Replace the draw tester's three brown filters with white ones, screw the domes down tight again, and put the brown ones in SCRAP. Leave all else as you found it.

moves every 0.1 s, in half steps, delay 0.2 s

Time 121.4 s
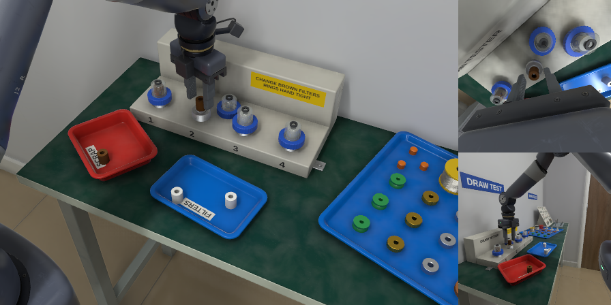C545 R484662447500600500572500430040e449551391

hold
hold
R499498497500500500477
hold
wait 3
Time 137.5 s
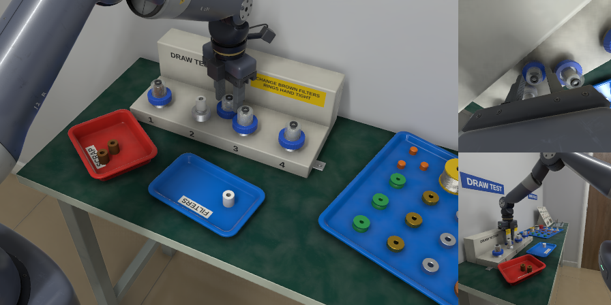C545 R499667451500600500567500426044e458562394

R500498500500502500484
hold
hold
hold
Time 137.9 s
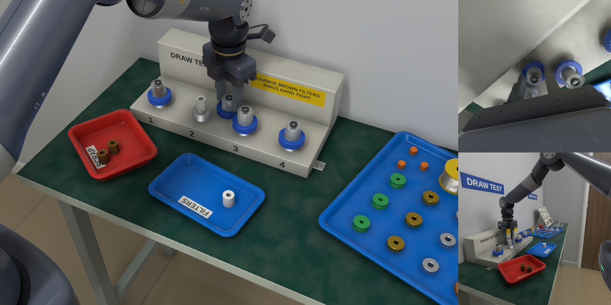C545 R499667451500600500566500425034e458562394

R499496497500498500497
R499486497
R499470497502500501500
R499444497
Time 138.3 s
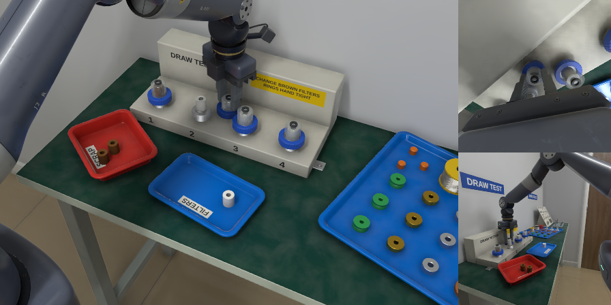C545 R499667451500600500567500426030e458562394

R495426496500500500500
R465426490500496500500
R433442483500492500500
R430476481500490500500
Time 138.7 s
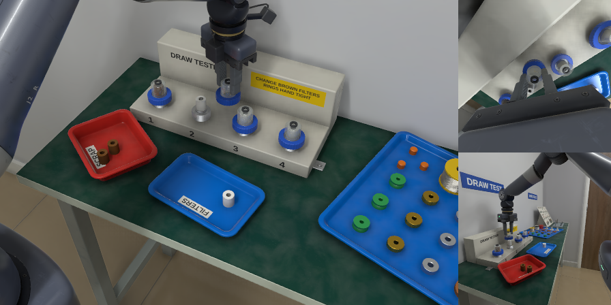C545 R499656451500600500567500425030e456556391

R443508485500492500500
R472516490
R491504496
R499498497
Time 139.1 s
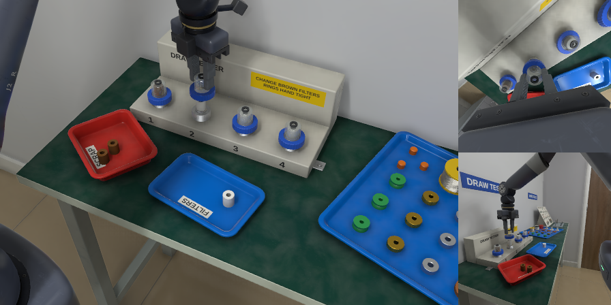C545 R485651448500600500571500430030e448546387

hold
R499500497
R501508498
R501516498
R501526498
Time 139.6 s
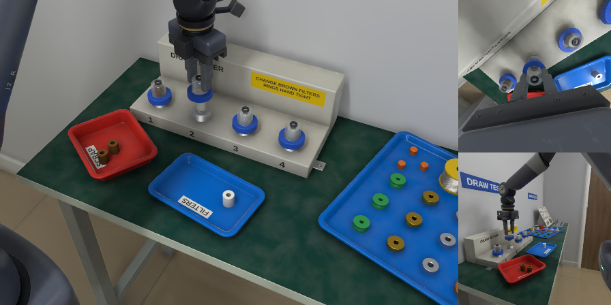C545 R484651448500600500571500430030e447546387

R499534497
R499532497
R499526497
R500520500
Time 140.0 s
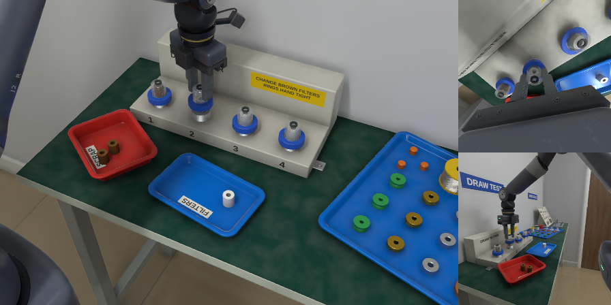C545 R484657448500600500571500430030e448548389

R501514498
R501508498
R499506497
hold
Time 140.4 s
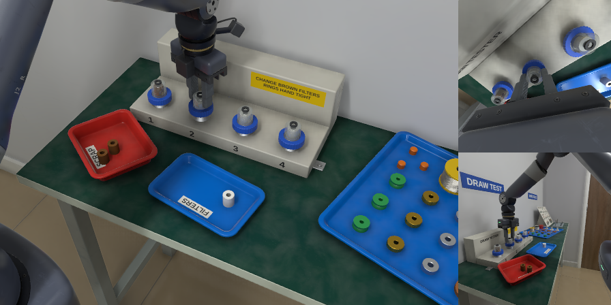C545 R484662448500600500571500430030e449551391

hold
R499498497
hold
hold
R501498498
R501498498500500500531
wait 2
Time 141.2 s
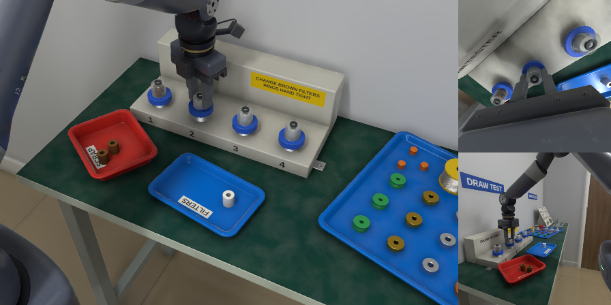C545 R484663448500600500571500430030e449551391

hold
hold
hold
R499502497
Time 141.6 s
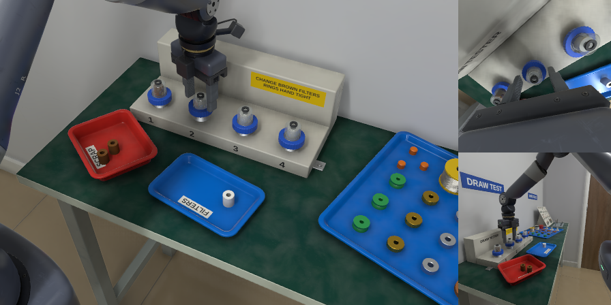C545 R484663448500600500571500430060e450551391

R499514497
R499522497
R499522497
R499514497
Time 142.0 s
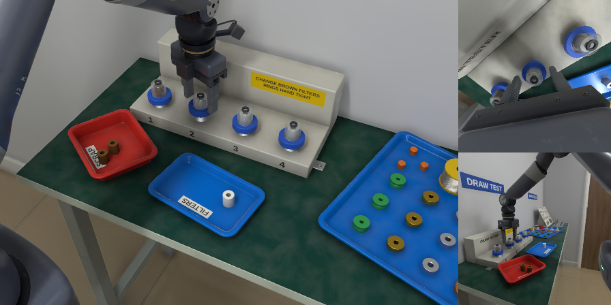C545 R484664448500600500571500430061e450552391

R501506498
hold
hold
R499498497500500500485
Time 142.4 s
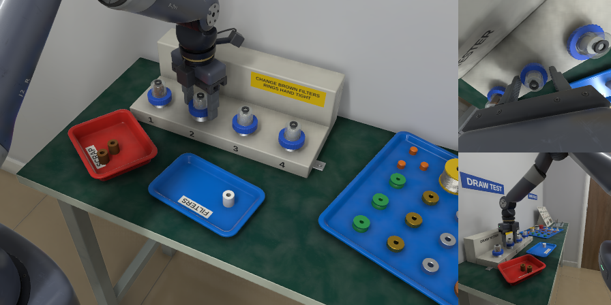C545 R484668448500600500571500430061e451554393

hold
hold
hold
R502498496500502500500
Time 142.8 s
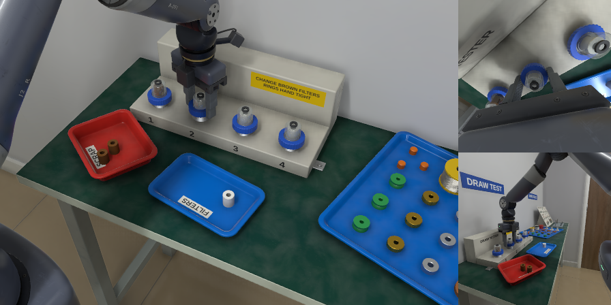C545 R484668448500600500571500430051e450554393

R501498498500540500495
R501498498500588500500
R501498498500612500500
R501498498500618500500
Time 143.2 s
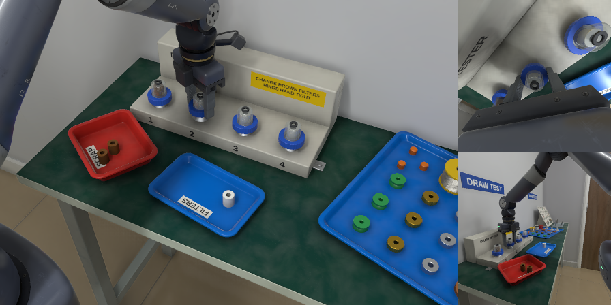C545 R484668448500600500555500416049e450554393

R501498498500620500500
R501498498502620501500
R501498498502620501500
R501498498502620501500
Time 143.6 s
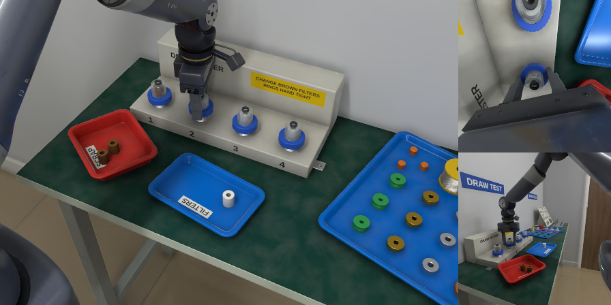C545 R484668448500600500471500404049e450554393

R500498496502620501500
R500498496502620501500
R500498496502620501500
R500498496502620501500
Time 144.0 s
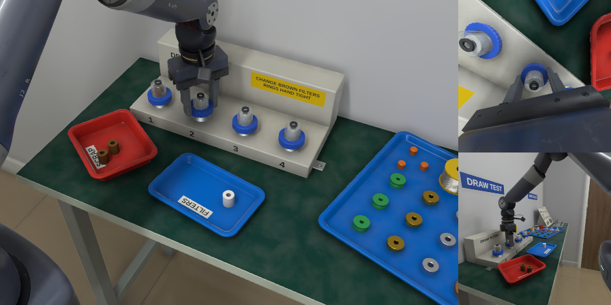C545 R484668448500600499407500464049e450554393

R500498496502622501500
R500498496502622501500
R500498496502620501500
R500498496501620503500
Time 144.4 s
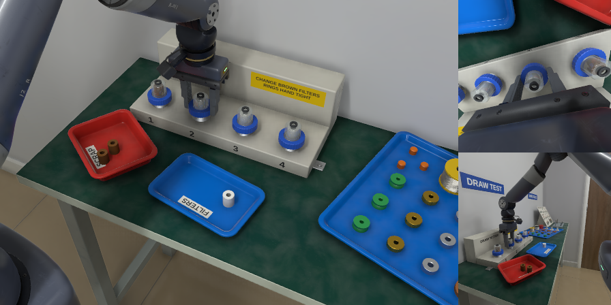C545 R484668448500600500409500540049e450554393

R497498497501620503500
R497498497501620503500
R497498497504620502500
R497498497504620502500
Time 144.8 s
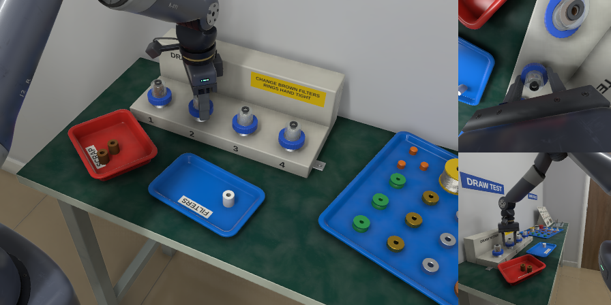C545 R485668448500600499486501599049e450554393

R497498497504618502500
R497498497504620502500
R499498497504620502500
R499498497504620500500
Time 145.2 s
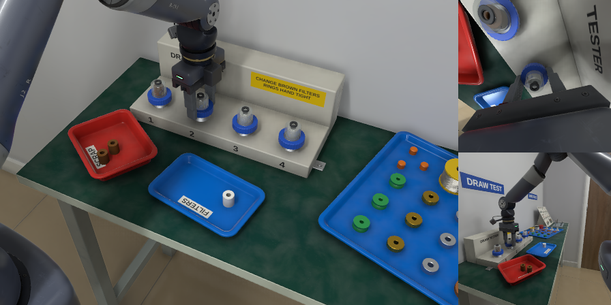C545 R485668448500600499560501580049e451555393

R498498499503620499500
R498498499503616499500
R498498499503578499500
R499498497503532499500
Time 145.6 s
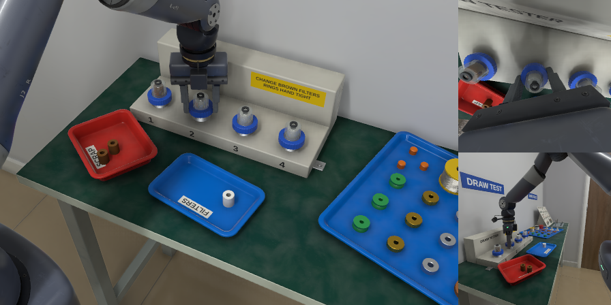C545 R484668448499600499600501491049e451554393

hold
hold
R499498497501500498510
hold
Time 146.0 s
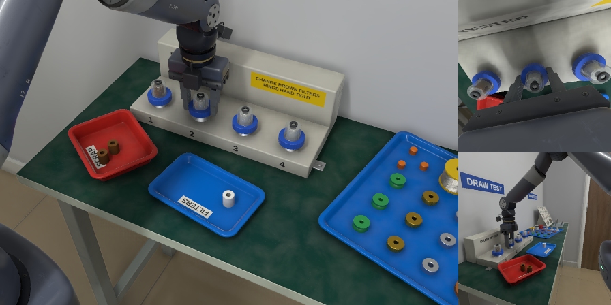C545 R484668448499600500594501467049e451554393

hold
R500498500
R500498500500480500500
R501498498500434500500
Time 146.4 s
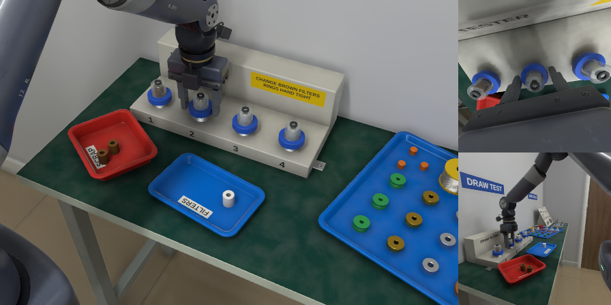C545 R484668448500600500594500467059e450554393

R501498498500398500500
R501498498500384500500
R499498497501380498500
R499498497501382498500
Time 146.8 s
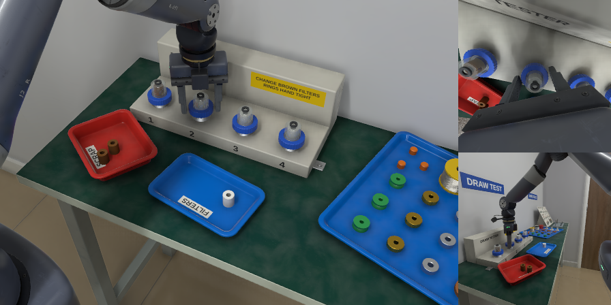C545 R484668448500600500600500509059e451554393

R499498497498380499500
R501498498498380499500
R500498500500380500500
R501498498500380500500
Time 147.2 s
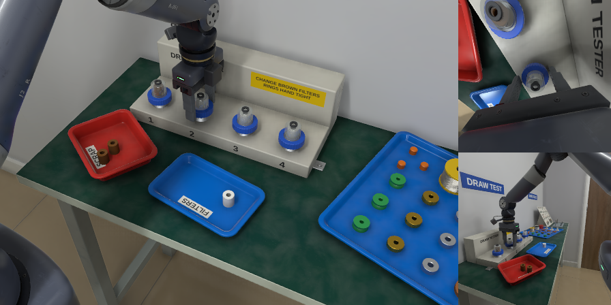C545 R484668448500600499545501589059e451554393

R499500497501380498500
R499498497501380498500
R499498497500380500500
R501498498498380499500
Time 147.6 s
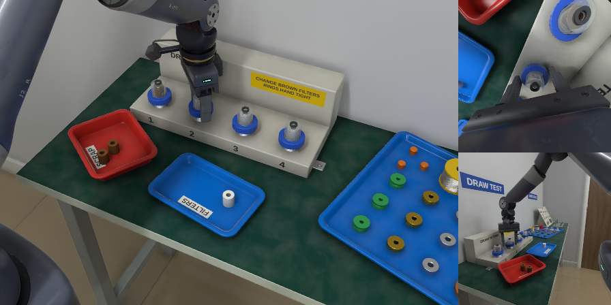C545 R484668448500600500458500591059e451554393

R501498498499380497500
R498498499500380500500
R499498497500382500500
R501498498501380498500
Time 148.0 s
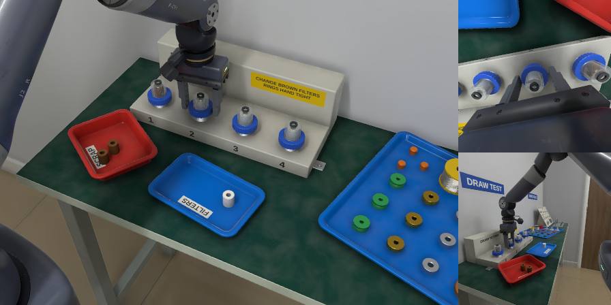C545 R484668448500600500403500523059e450554393

R501498498501380498500
R499498497498380499500
R499498497498380499500
R499498497501380498500
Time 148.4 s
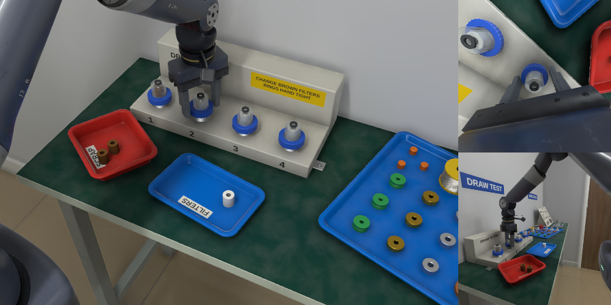C545 R484668448500600500421500439059e450554393

R501498498501380498500
R501498498500380500500
R498500499498380499500
R499498497501382498500
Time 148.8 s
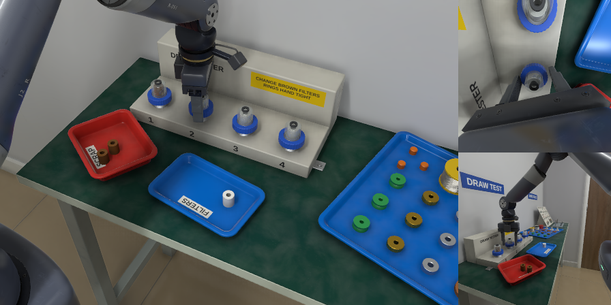C545 R484668448500600500500500400059e450554393

R499498497500400500500
R501498498500444500500
hold
hold
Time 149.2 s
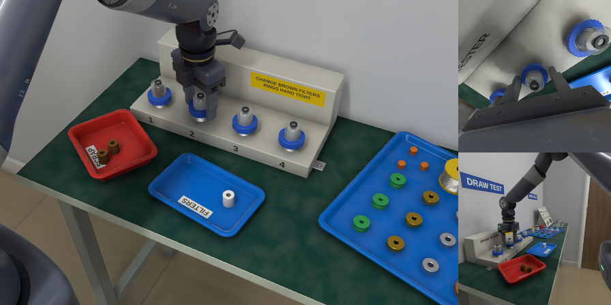C545 R484668448500600500566500425059e450554393

R499498497500502500486
hold
hold
hold
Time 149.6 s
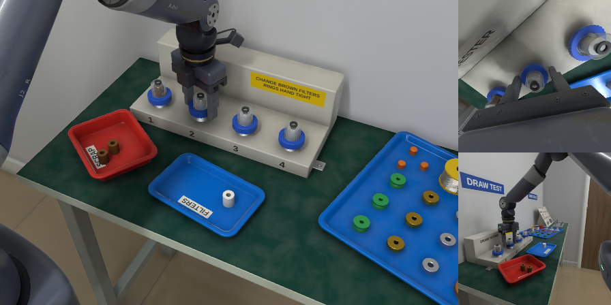C545 R484668448500600500572500430055e451554393

R501498498500502500500
R501498498500540500495
R501498498502588501500
R501498498502614501500
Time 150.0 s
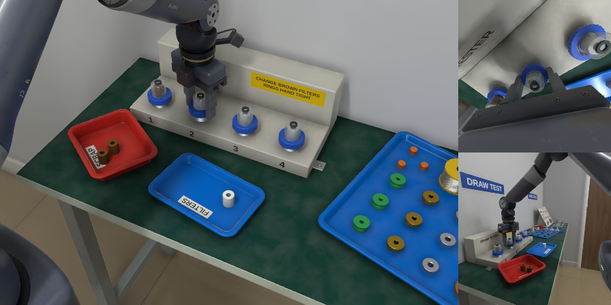C545 R484668448500600500571500430050e451554393

R501498498502618501500
R501498498502618501500
R499498497502622501500
R499498497502620501500
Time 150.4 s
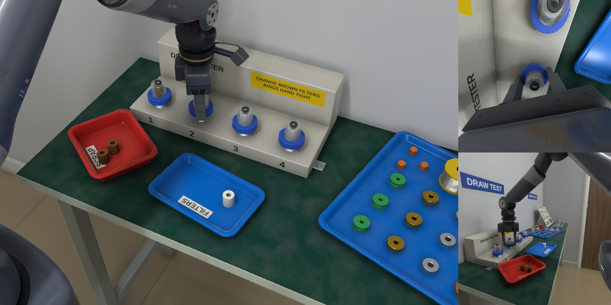C545 R484668448500600499492500400050e450554393

R500498496502620501500
R500498496502620501500
R500498496502622501500
R500498496502620501500
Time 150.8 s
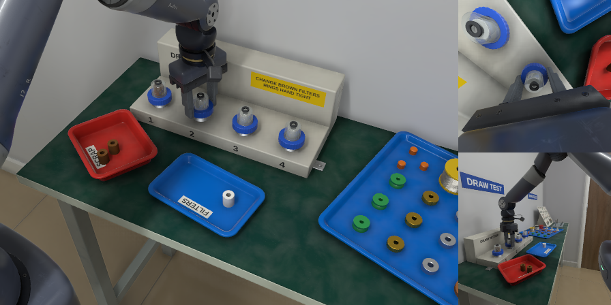C545 R484668448500600499424500435050e450554393

R500498496502618501500
R500498496500618500500
R500498496500620500500
R498498495502620501500
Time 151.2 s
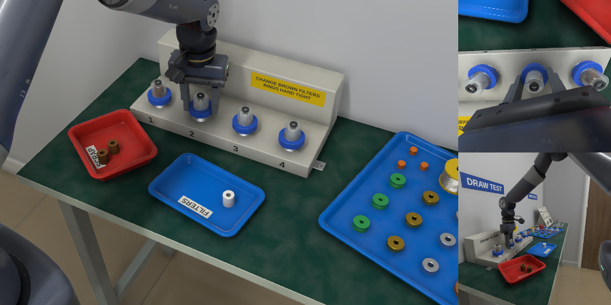C545 R484668448500600500405500530049e451554393

R497498497501620503500
R497498497501620503500
R497498497501618503500
R497498497501620503500
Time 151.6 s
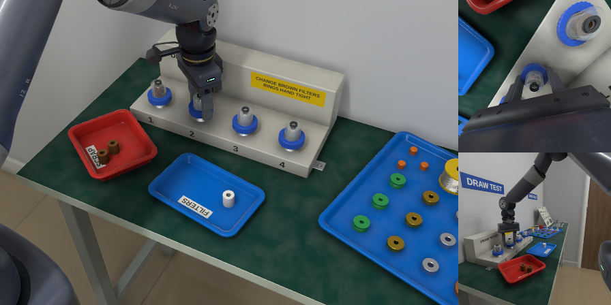C545 R485668448501600500465500593049e450554393

R497498497503622503500
R497498497504620502500
R499498497504620502500
R499498497502620501500
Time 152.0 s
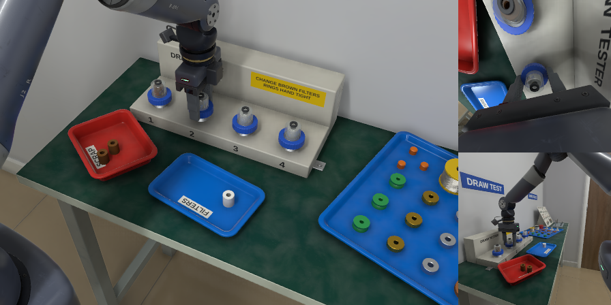C545 R484669448500600499541501591049e451555393

R498498499502620501500
R498498499503618499500
R498498499503618499500
R499498497502580501500
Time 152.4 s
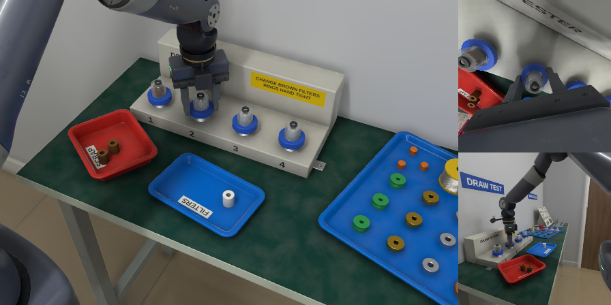C545 R484669448500600500599501513049e451555393

R499498497500532500500
hold
hold
R499498497500500500510
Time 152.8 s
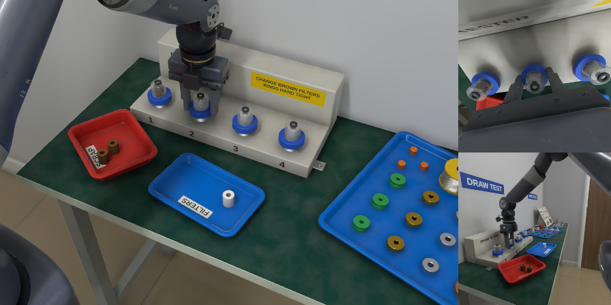C545 R484669448500600500594500467049e451554393

hold
hold
hold
R500498500500496500500
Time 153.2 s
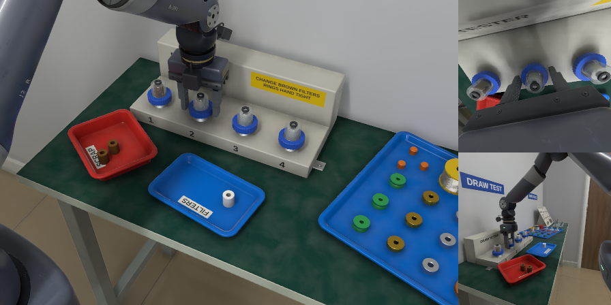C545 R484669448500600500594500467059e451554393

R500498500500460500500
R501498498501412498500
R499500497501386498500
R499498497500380500500
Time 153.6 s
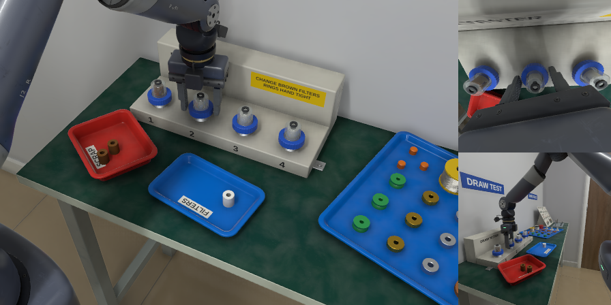C545 R484669448500600500599500487059e451555393

R499498497500380500500
R501498498501382498500
R501498498501382498500
R499498497498380499500
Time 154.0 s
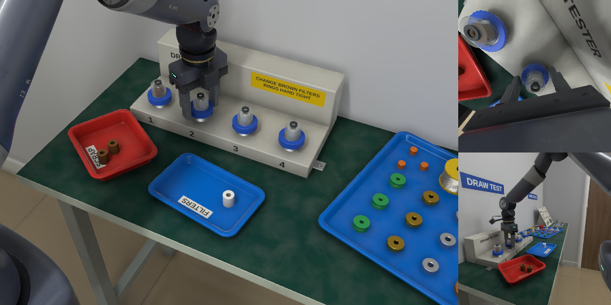C545 R484669448500600500579500561059e451554393

R499498497498380499500
R501498498500382500500
R501498498500382500500
R499498497501380498500
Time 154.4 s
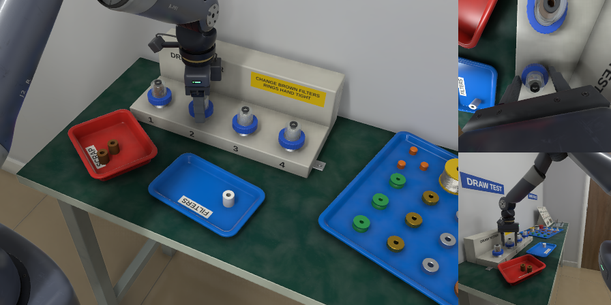C545 R484669448500600500490500600059e451555393

R499498497501380498500
R499498497498380499500
R501500498498380499500
R501500498500382500500
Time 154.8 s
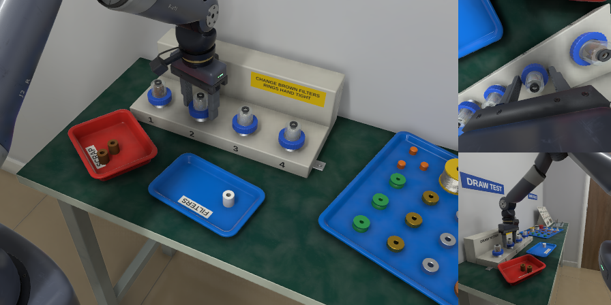C545 R484669448500600500416500554059e451554393

R499498497500382500500
R499498497501380498500
R499498497501380498500
R501498498500382500500
